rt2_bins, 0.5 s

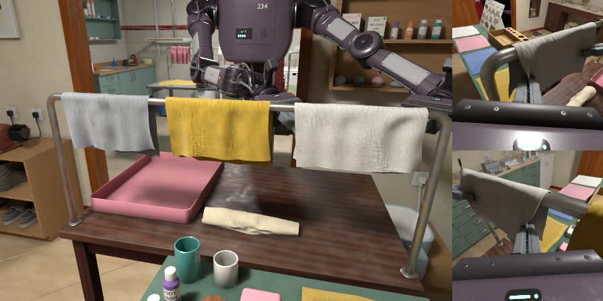R 714 206 317, 70 63 -34, 67 -74 0, 2. L 717 418 323, 71 -61 -34, -65 -76 0, 2. Base. Camera 1380 200 510, -91 -22 -35, -24 97 0

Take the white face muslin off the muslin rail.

0 97 127 150 128 128 128 250 94 126 147 123 121 141 249 128 128 128
